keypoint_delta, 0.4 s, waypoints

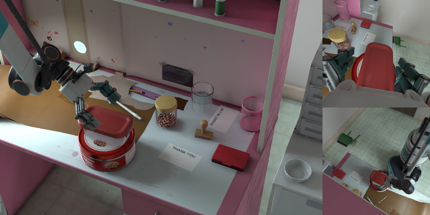R -187 1123 1194, 72 62 -32, -41 0 -91, 120. Camera 1289, -1 68 74, 100 2 0

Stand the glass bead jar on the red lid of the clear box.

R502483509501500500502501500
